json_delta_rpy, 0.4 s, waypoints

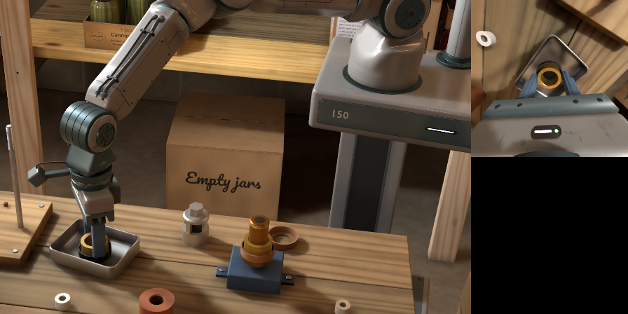R 586 -425 35, 0 0 -100, -80 -60 0, 50. Base. Camera 1580 41 879, -83 -19 -52, -25 97 5

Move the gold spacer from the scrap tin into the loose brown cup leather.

{"arm": {"position": {"x": 0.3, "y": -0.2, "z": -4.3}, "rotation": {"roll": -0.1, "pitch": -0.2, "yaw": 0.4}, "grip": 0.36}}
